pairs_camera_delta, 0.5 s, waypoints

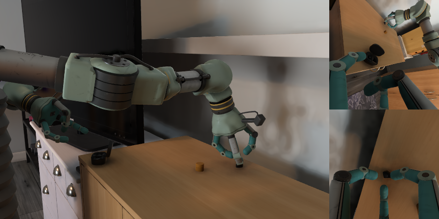R 204 132 867, 35 88 31, -87 43 -24, 30, tips 0 -23 133, 20 11 133, -20 11 133. L -256 49 926, 88 40 -28, 30 -90 -32, 72, tips 0 -29 102, 45 -26 146, -45 -26 146. Camera 1215, -1 -98 -20

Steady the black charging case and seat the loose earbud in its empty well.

R: position x=-1 y=+25 z=+4 thumb thumb_x=+0 thumb_y=+1 thumb_z=+0 index index_x=-1 index_y=+1 index_z=+0 middle middle_x=+1 middle_y=+1 middle_z=+0 | L: grip=-1 thumb thumb_x=+0 thumb_y=+0 thumb_z=+0 index index_x=+0 index_y=+0 index_z=+1 middle middle_x=+0 middle_y=-1 middle_z=+1
